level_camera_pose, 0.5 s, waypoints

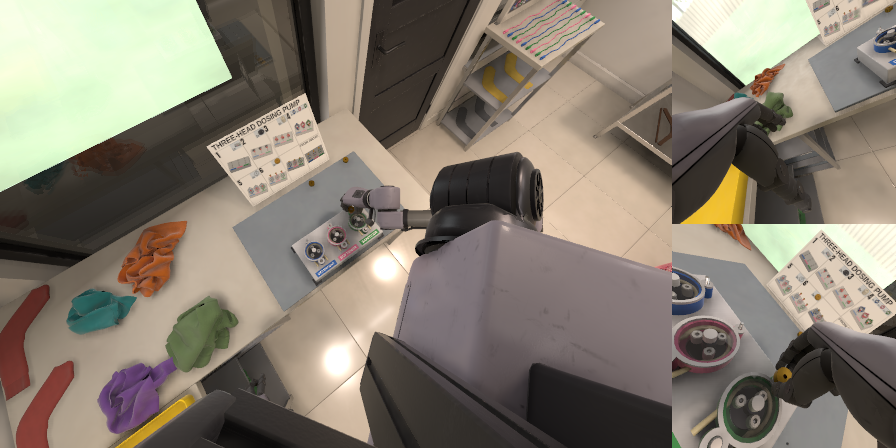R 59 818 327, 0 100 -1, -86 1 52, 18, tips 14 30 124, 22 62 125, 5 65 125, -12 42 56, -28 40 51. L -164 709 -249, 0 100 -1, 78 0 -63, 96, tips 15 12 123, 26 -105 124, 5 -106 125, -16 -106 122, -40 -102 103. Base. Camera 1732, 0 95 31, 100 0 0
R515704332500600499414501552018t500500500i500500500m500500500r500500500l500500500 L459677188500600499578500437096t500500500i500500500m500500500r500500500l500500500 B500500500

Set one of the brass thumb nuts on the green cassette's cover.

R514704332500600500511500599003t504532486i499486495m500485495 L459677188500600500578500437096
